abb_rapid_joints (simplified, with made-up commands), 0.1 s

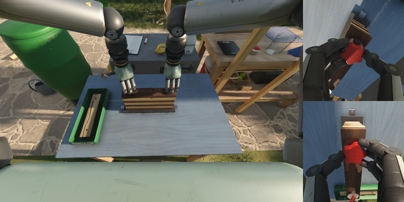R joints 117 19 -117 99 -71 24 -18, 522 -94 206, -4 -2 -100, -99 -10 4, 37, tips 0 -24 144, 23 18 144, 0 30 147, -23 17 144. L joints 124 22 -127 105 -61 26 15, 516 126 206, -2 1 -100, 90 44 -2, 37, tips 0 25 144, 23 -16 144, 0 -30 146, -23 -17 144. Torso joints 760. Base. Head 0 56. Camera 128 0 655, 56 0 -83, 0 -100 0
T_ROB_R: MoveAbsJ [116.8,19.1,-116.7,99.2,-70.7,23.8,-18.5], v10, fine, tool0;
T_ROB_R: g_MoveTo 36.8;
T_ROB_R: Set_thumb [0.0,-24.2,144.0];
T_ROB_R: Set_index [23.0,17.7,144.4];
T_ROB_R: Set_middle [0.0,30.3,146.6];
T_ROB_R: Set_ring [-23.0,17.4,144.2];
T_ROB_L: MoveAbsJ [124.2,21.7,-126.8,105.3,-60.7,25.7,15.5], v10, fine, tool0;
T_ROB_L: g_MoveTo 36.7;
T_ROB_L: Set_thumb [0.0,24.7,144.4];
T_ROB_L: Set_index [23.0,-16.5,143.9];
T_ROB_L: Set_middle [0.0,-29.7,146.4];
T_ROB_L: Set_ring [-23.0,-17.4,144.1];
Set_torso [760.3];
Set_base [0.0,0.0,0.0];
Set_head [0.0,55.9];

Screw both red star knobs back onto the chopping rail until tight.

T_ROB_R: MoveAbsJ [116.1,20.5,-115.8,99.5,-70.9,23.6,7.8], v60, fine, tool0;
T_ROB_R: g_MoveTo 22.2;
T_ROB_R: Set_thumb [0.0,2.2,133.1];
T_ROB_R: Set_index [23.0,8.1,140.7];
T_ROB_R: Set_middle [0.0,1.6,137.1];
T_ROB_R: Set_ring [-23.0,9.1,141.3];
T_ROB_L: MoveAbsJ [124.7,20.6,-127.4,105.6,-60.3,25.4,-10.4], v50, fine, tool0;
T_ROB_L: g_MoveTo 21.7;
T_ROB_L: Set_thumb [0.0,-2.7,133.3];
T_ROB_L: Set_index [23.0,-9.5,141.8];
T_ROB_L: Set_middle [0.0,-3.1,138.8];
T_ROB_L: Set_ring [-23.0,-7.4,141.1];
Set_torso [761.4];
Set_base [0.1,0.0,0.0];
